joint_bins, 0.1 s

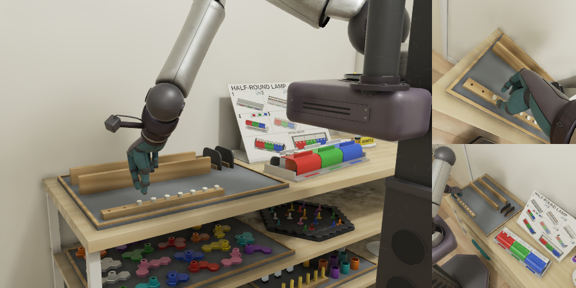R joints -33 67 35 100 73 -57 -42, 383 386 69, 0 -1 -100, 100 0 0, 10, tips 15 29 124, 15 65 126, 7 43 74, -10 40 66, -21 39 59. Torso joints 771. Base. Camera -451 721 369, 82 -53 -22, -55 -84 1

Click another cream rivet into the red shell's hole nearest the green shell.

128 128 128 128 128 128 128 27 128 128 128 128 128 128 128 128 128 128 128 128 128 128 128 128 128 128 128
